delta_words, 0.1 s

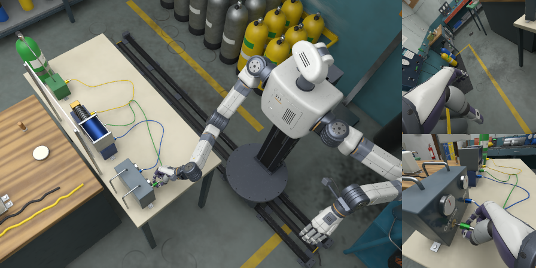R -124 1514 519, -49 77 -42, -65 0 76, 5, tips 17 33 124, 15 60 126, 7 45 63, -10 43 56, -22 41 50. L 515 1249 269, 0 100 0, 76 0 65, 96, tips 15 12 123, 21 -106 124, 4 -106 125, -13 -107 122, -28 -104 102. Base. Camera 1567, 6 88 47, 100 -6 0

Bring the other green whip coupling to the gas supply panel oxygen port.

R right 0 close 5t501518494i504481492m500500500r500500500l500500501 L right 0 B500500500
